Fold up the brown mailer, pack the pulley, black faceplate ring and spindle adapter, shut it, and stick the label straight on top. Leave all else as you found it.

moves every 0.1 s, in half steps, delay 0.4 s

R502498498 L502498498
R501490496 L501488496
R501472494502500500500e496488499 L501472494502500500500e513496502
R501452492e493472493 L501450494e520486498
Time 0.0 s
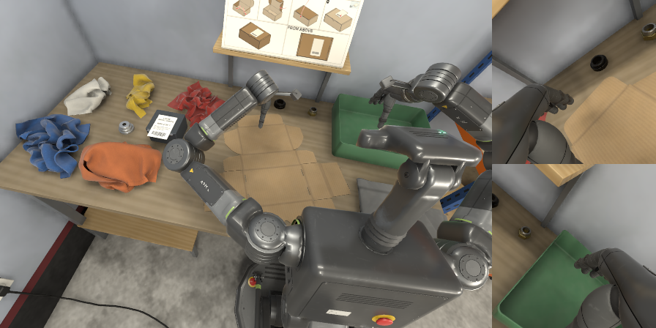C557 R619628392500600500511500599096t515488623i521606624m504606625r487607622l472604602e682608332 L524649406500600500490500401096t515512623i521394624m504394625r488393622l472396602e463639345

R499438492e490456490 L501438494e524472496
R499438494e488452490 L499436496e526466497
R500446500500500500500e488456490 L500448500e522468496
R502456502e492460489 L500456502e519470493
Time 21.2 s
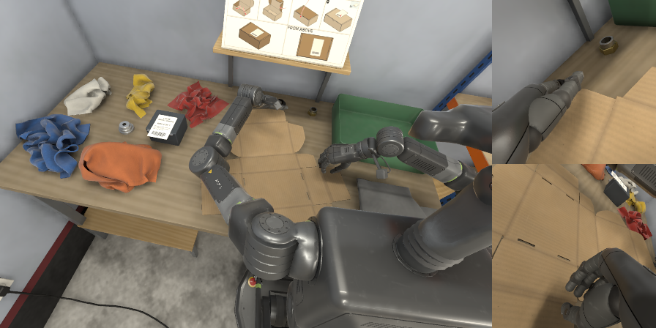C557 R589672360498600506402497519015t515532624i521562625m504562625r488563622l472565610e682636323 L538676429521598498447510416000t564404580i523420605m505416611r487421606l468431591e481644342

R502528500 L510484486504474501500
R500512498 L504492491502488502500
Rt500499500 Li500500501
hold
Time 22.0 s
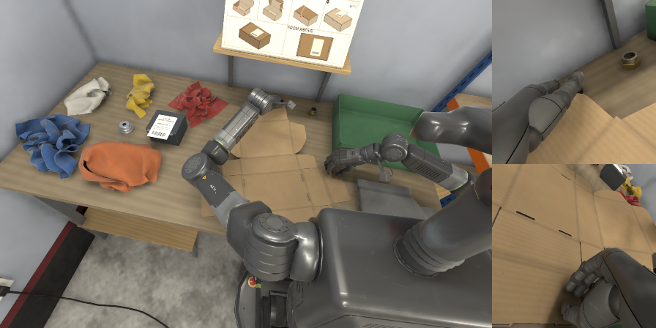C557 R596679362498600504403497525015t515532624i521562625m504562625r488563622l472565610e687639317 L541670424525596508476514404000t564404580i523419605m505416611r487421606l468431591e476647337

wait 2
L506460477501484504500
L512422455501472508500e491474508
L516398440503470508500
L515400436501478506500
Rt500498501 L512404433
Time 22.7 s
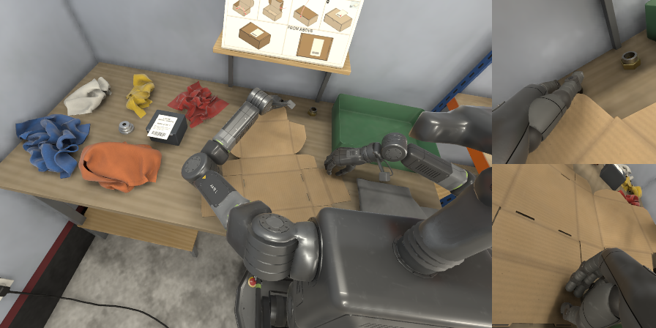C557 R596679363498600504403497525015t515532624i521562625m504562625r488563622l472565610e687639317 L541669424525597507476514404000t564404580i523420605m505416611r487421606l468431591e476647337

L510404429498500502500
L507410424498512500500l501500500
L506416418498522498500i500499500
L503424412496530499500
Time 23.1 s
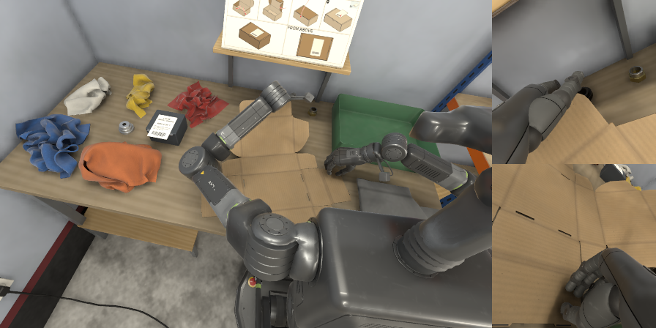C557 R596679363498600504403497525015t515532624i521562625m504562625r488563622l472565610e687639317 L544651413519597513493514401000t564404580i523420605m505416611r487421606l468431591e475641339

Rt500497500 L502432408494534499500e474466492
L501440402494536499500
L502448398494538499500i500501499
Rt500497501 L502458396493538497500i500502499
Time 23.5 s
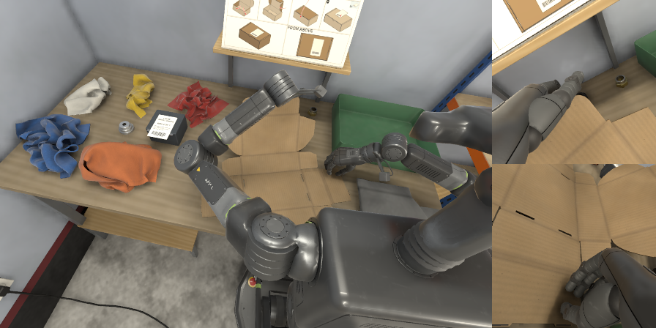C557 R596679363498600504403497525015t515532625i521562625m504562625r488563622l472565610e687639317 L545634398520597510484513402000t564404580i523419605m505416611r487421606l469431591e473635340

L502466398491538496500
L499478405489538494500
L498486411487540494500
L497494417486540492500i500502500
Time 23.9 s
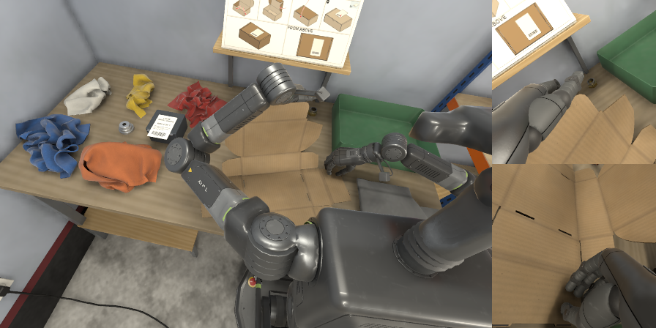C557 R596679363498600504403497525015t515532624i521562625m504562625r488563622l472565610e687639317 L546623378522598501460510409000t564404580i523418605m505416611r487421606l469431591e468629338

L498498421484538493500
Rt500496501 L497506427482536491500
L496512432480534491500
L495520436478534490500
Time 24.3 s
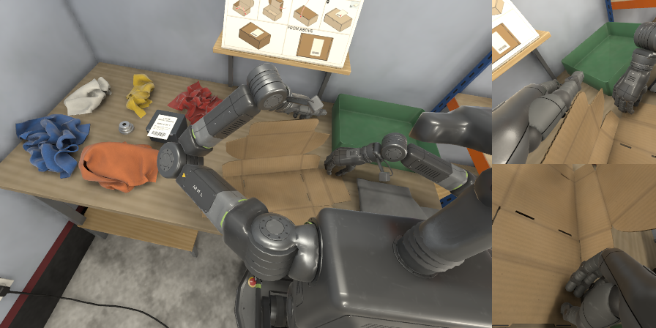C557 R596679362498600504403497525015t515532624i521562625m504562625r488563622l472565610e687639317 L546619359524596488438506422000t564404580i523419604m505416611r487421606l469431591e464629335

L491528439476532490500
L488542445476532492500
L486556454479532494500i501500501
L482576469481534497500
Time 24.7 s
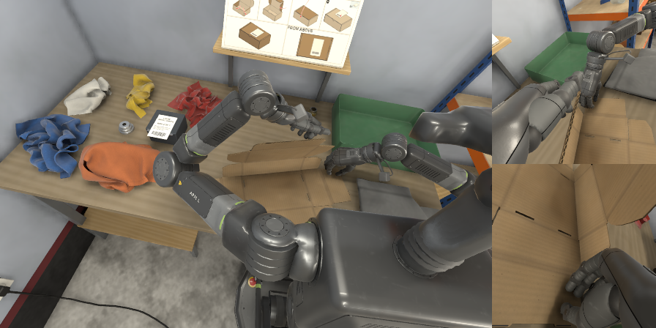C557 R596679362498600504403497525015t515532624i521562625m504562625r488563622l472565610e687639317 L545620344525592471421502439000t564404580i523420604m505416611r487421606l469431591e461632331

L477594484484534499500
L474604505488528502500
L473604521497522505500i499500500
L473598533503518506500
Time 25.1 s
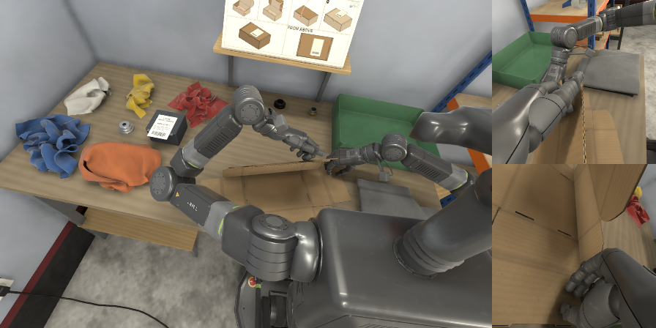C557 R596679362498600504403497525016t515532624i521562625m504562625r488563622l472565610e687639317 L542629333522585452409499458000t564404580i523420605m505416611r487421606l469431591e458641324

L474590537507514507500
L480572536509510506500i500499500
Rt501496501 L483556531511510504500
L487546529511508504500
